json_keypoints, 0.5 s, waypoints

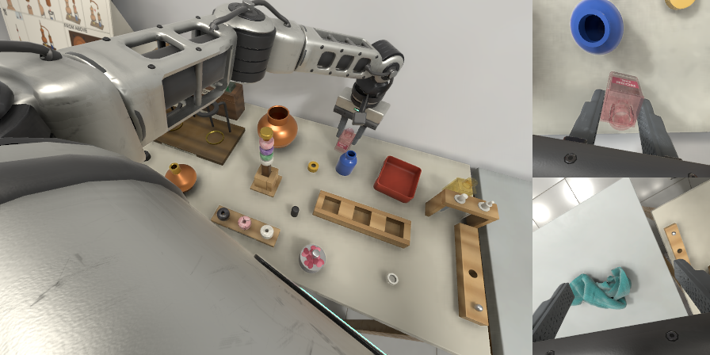R 301 -421 346, 0 0 -100, 0 100 0, 110. L 572 117 54, 0 0 -100, 0 100 0, 36. Base. Head 37 57. Camera 96 42 501, 43 33 -84, 60 -80 0
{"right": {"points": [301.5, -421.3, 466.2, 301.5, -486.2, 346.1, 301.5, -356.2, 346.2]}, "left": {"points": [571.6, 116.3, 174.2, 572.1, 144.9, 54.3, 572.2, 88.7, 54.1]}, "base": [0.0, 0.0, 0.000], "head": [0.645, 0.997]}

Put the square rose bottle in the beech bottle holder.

{"left": {"points": [571.8, 116.7, 220.6, 571.8, 142.2, 100.5, 571.9, 91.2, 100.6]}, "base": [-0.3, 0.1, 0.000]}
